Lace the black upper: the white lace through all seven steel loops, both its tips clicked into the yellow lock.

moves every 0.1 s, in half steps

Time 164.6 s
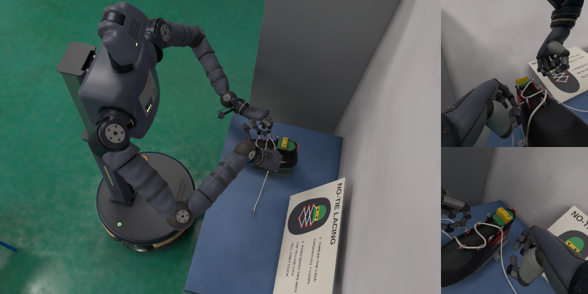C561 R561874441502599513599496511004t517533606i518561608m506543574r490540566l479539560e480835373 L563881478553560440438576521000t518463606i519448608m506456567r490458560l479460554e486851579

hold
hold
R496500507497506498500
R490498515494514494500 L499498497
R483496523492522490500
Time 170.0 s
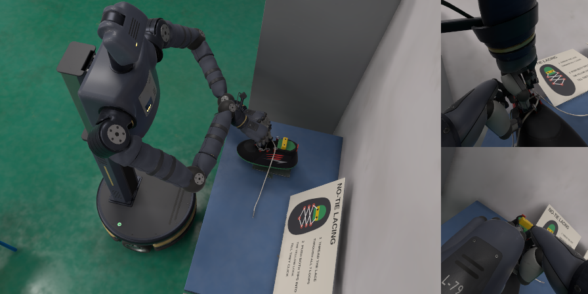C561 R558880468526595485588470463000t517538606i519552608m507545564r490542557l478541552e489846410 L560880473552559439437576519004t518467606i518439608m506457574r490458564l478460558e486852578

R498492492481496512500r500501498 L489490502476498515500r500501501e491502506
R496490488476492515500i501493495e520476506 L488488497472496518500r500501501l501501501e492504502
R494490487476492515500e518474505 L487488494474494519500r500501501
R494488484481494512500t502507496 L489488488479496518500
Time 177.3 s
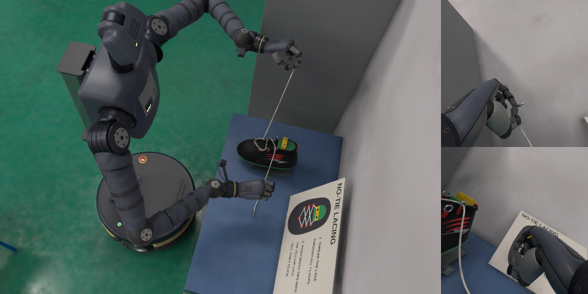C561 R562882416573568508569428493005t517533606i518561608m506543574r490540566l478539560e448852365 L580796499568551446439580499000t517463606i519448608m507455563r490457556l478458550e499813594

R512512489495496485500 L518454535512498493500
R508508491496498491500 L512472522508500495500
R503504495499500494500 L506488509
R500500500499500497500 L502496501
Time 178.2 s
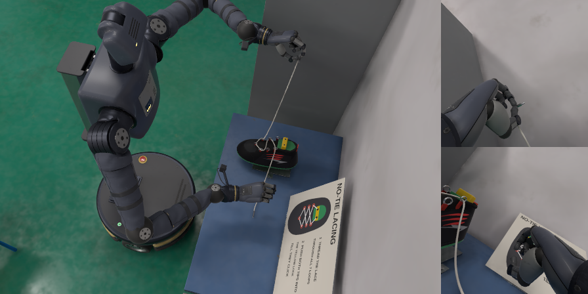C561 R564883414577564507564423496005t517533606i518561608m506543574r490540566l478539560e446855367 L583794503569552450441581503000t517463606i519448608m507455563r490457556l478458550e498810596

L498578496505500508500e491514504
Re505494496 L493590496506502509500
L487594494508502510500
R500498500 L477594492510500511500
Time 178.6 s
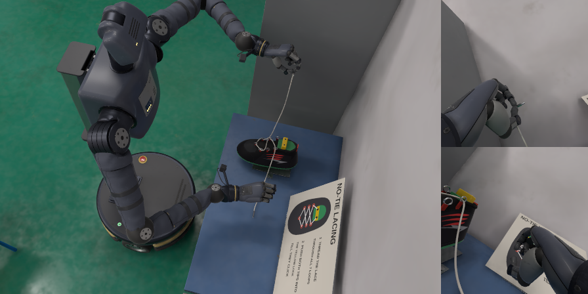C561 R564883414577564507564423496005t517533606i518561608m506543574r490540566l478539560e447854367 L581813502565559452436577508000t517463606i519448608m507455563r490457556l478458550e495813597

L466592490510500511500
L459588490510500511500
L456586491511498512500
L457586489512498510500
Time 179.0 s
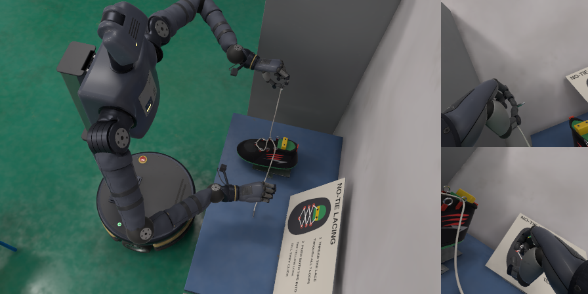C561 R564883415577564507564423496005t517533606i518561608m506543574r490540566l478539560e447854367 L572833500560567457430570513000t517463606i519448608m507455563r490457556l478458550e492818597

L462586485512500510500e497524493
L473586478510500511500e508528484
L490582470505498510500
L508578458504498509500
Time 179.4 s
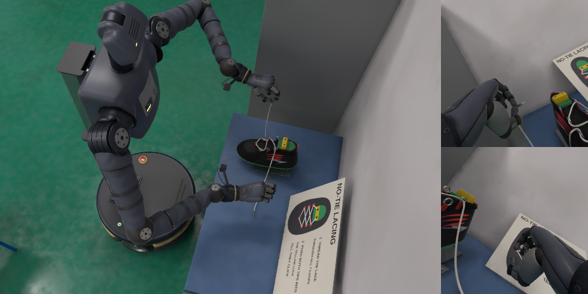C561 R564883415577564507564423496005t517533606i518561608m506543574r490540566l478539560e447854367 L566852496555574462425564517000t517463606i519448608m507455563r490457556l478458550e493826594

L518572450502498508500
L509558444502498508500
L494546442500498507500
L483532442500498504500
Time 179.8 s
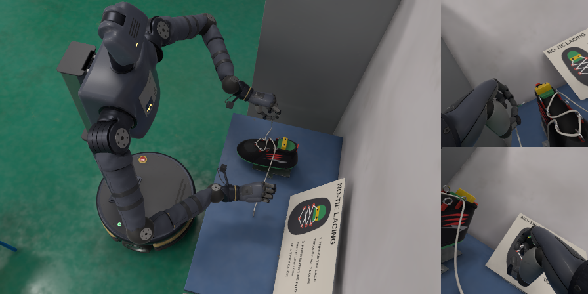C561 R564883414577564507564423496005t517533606i518561608m506543574r490540566l478539560e447854367 L568865484551578464421559516000t517463606i519448608m507455563r490457556l478458550e498838582

L475522442500498504500e517534454
R500500500 L481516445
L492516450
L498522458
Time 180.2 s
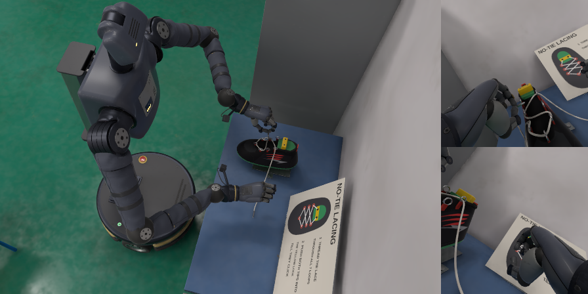C561 R564883414577564507564423496005t517533606i518561608m506543574r490540566l478539560e447854367 L564870472550579464420558516000t517463606i519448608m507455563r490457556l478458550e501845572

L504526467
L507526478
L506526487
L504520490
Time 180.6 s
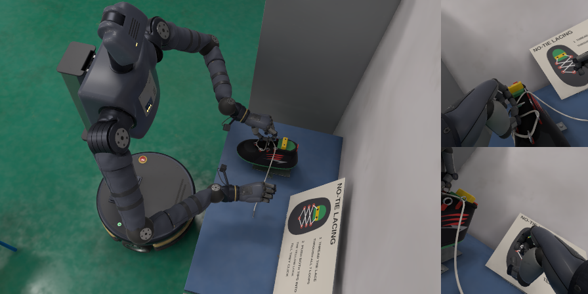C561 R564883414577564507564423496005t517533606i518561608m506543574r490540566l478539560e447854367 L565875467550579464420558516000t517463606i519448608m507455563r490457556l478458550e501850566

L501510491
L500504493
hold
hold
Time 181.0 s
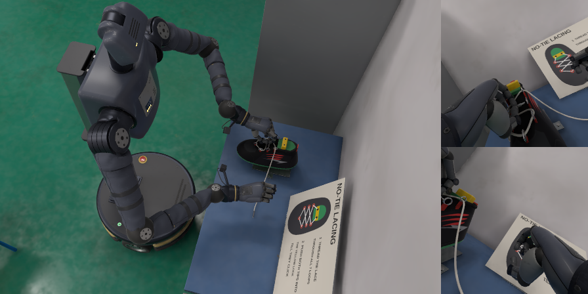C561 R564883414577564507564423496005t517533606i518561608m506543574r490540566l478539560e447854367 L565877465550579464420558516000t517463606i519448608m507455563r490457556l478458550e501851565

hold
R497492519499502497500
R494482543497506493500 L499498497499502502500
R489472569496508488500 L499498494497502501500
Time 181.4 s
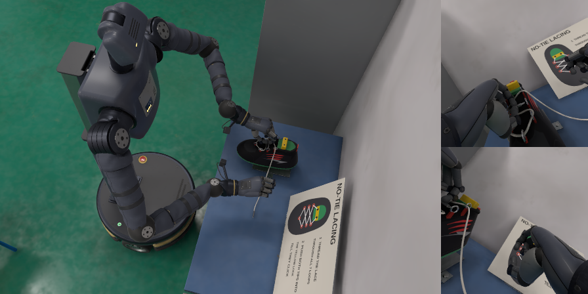C561 R563880420579561504561421495005t517533606i518561608m506543574r490540566l478539560e447856369 L565877464549579463420557516000t517463606i519448608m507455563r490457556l478458550e501851565

R487464587494512484500 L499498494497500501500
R488464594495512482500e521538568 L499500494497500501500
R490470591495510485500e524532567 L498500492497502501500e505498496
R498480577498508489500e522524562 L499500487e507498493
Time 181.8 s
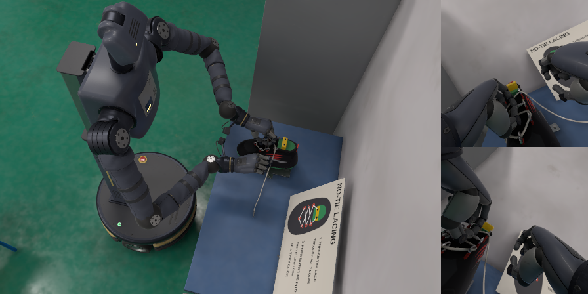C561 R561873440586552495551414494005t517533606i518561608m506543574r490540566l478539560e452864383 L565877463548578461420557515000t517463606i519448608m507455563r490457556l478458550e501851564

R504494562499504494500 L498500485
R505500541 L497500486
R503502528 L498498492
L499498494
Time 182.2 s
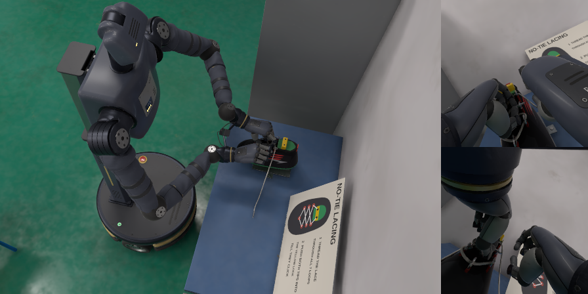C561 R562873448586550494550414493005t517533606i518561608m506543574r490540566l478539560e455867391 L564877460548579461419557516000t517463606i519448608m507455563r490457556l478458550e502851562

R500500504
R500500500 L500500500
hold
R499500502
R496504507 L498500499
R493508515 L499500497
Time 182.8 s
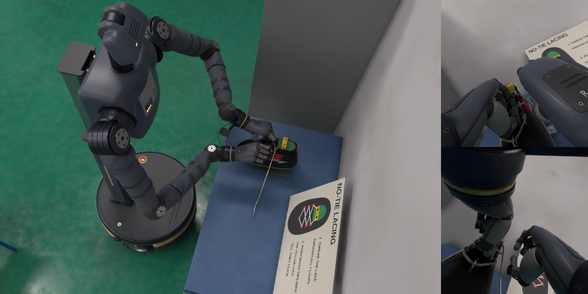C561 R562873449586550494550414493005t517533606i518561608m506543574r490540566l478539560e455867392 L564877460548579461419557516000t517463606i519448608m507455563r490457556l478458550e502852562

R493510522
R496510521 L499498497
R504508517
R510508511
